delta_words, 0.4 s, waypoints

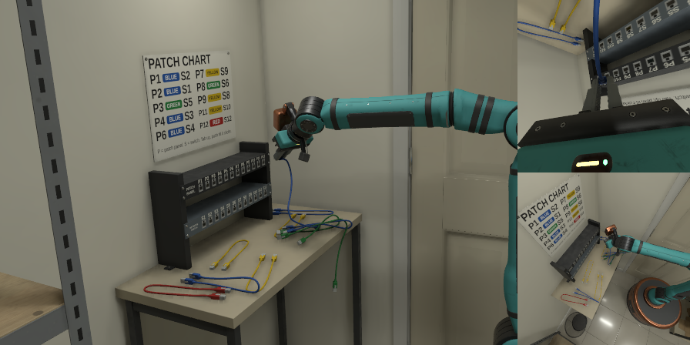R 48 331 1616, -41 63 67, -85 1 -53, 13. Camera 599, -1 23 97, 100 6 0

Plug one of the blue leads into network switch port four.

R left 29 down 61 near 92 tipnear 1 ccw 18 close 13
